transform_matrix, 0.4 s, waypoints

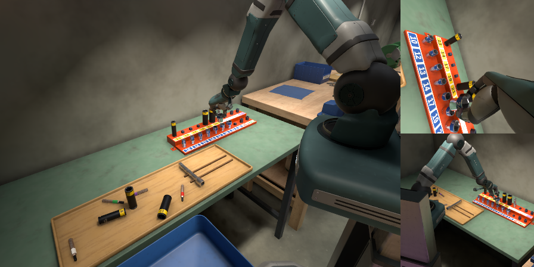R 535 -307 124, -3 -41 -91, 100 -7 0, 15, tips 15 26 125, 15 68 126, 7 45 63. Base. Camera 147 557 554, 44 -75 -49, -87 -49 -3
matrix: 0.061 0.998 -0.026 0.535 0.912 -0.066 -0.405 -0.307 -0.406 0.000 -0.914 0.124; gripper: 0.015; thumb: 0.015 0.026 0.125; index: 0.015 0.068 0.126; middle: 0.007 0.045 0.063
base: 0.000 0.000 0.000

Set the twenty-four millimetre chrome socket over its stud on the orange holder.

matrix: 0.216 0.972 -0.097 0.510 0.889 -0.237 -0.391 -0.413 -0.403 -0.002 -0.915 0.112; gripper: 0.000; thumb: 0.016 0.037 0.122; index: 0.016 0.058 0.123; middle: 0.006 0.045 0.063
base: 0.000 0.000 0.001
